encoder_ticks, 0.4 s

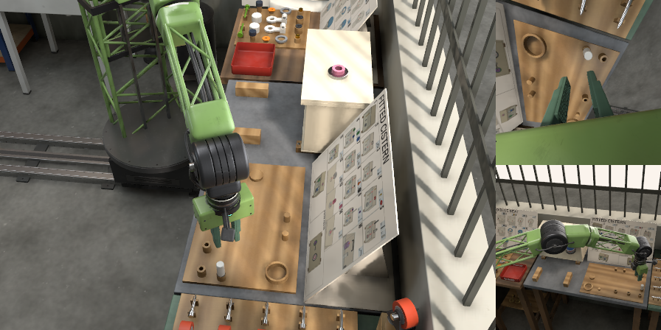R joints 18 74 43 0 64 -5, 1112 -342 907, -1 1 -100, -22 -98 -1, 31. Torso joints 783. Base. Camera 1702 -682 1819, -58 39 -71, 58 82 -2
2253,2887,2533,2051,2779,1987,31,783,0,0,2048

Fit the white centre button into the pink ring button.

2267,2939,2437,2050,2818,1974,31,783,0,0,2048
